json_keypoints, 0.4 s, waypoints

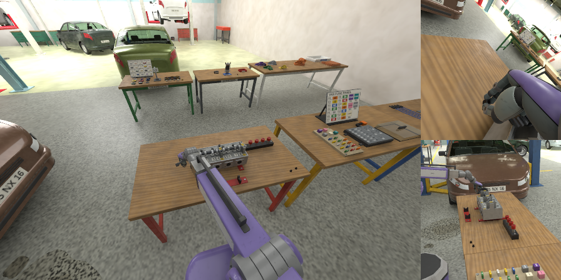R 678 181 130, 0 1 -100, 92 38 0, 6, tips 16 35 122, 23 55 121, 7 56 124, -8 28 66, -17 31 57. Base. Camera 37 151 905, 72 -18 -66, -25 -97 0
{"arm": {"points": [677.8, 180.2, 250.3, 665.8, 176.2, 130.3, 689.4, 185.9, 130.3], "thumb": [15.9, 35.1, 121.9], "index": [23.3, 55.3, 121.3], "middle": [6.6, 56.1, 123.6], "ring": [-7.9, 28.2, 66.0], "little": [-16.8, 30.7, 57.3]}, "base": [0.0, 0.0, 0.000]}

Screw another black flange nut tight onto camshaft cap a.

{"arm": {"points": [685.1, 144.5, 335.0, 675.3, 142.6, 215.0, 694.6, 147.8, 215.0], "thumb": [15.9, 49.1, 116.9], "index": [22.3, 50.3, 120.3], "middle": [5.2, 47.1, 119.4], "ring": [-7.8, 28.0, 63.8], "little": [-16.5, 30.8, 57.5]}, "base": [-0.1, -0.2, 0.000]}
